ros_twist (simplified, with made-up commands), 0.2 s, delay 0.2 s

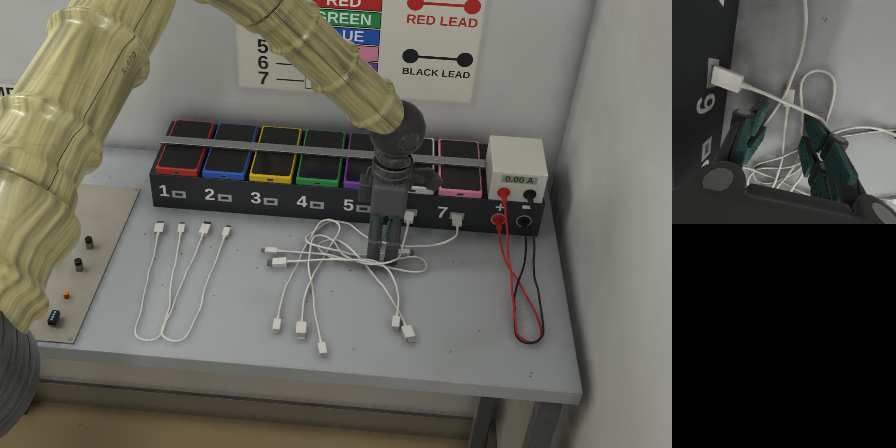R 817 -363 26, -1 3 -100, -96 -29 0, 51. Base. Camera -232 -666 974, 72 27 -64, 37 -93 3

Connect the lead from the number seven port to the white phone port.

twist: {linear: {x: -0.001, y: -0.001, z: 0.006}, angular: {x: 0.00, y: 0.00, z: 0.00}}
gripper: {position: 0.033}
cmd_vel: {linear: {x: 0.000, y: 0.000}, angular: {z: 0.00}}
